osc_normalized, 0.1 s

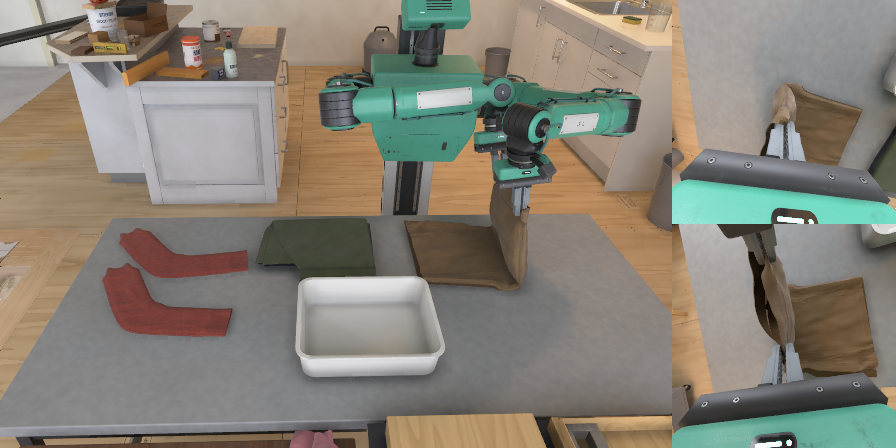R 507 146 216, 33 15 -93, 4 -99 -14, 7. L 646 154 215, -1 15 -99, 4 -99 -15, 4. Base. Camera 1630 -244 815, -83 -1 -55, -2 100 1

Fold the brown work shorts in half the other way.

[-0.016, 0.032, -0.001, 0.000, 0.000, 0.000, 0.89, -0.016, 0.033, -0.002, 0.000, 0.000, 0.000, 1.00, 0.015, -0.030, -0.003]
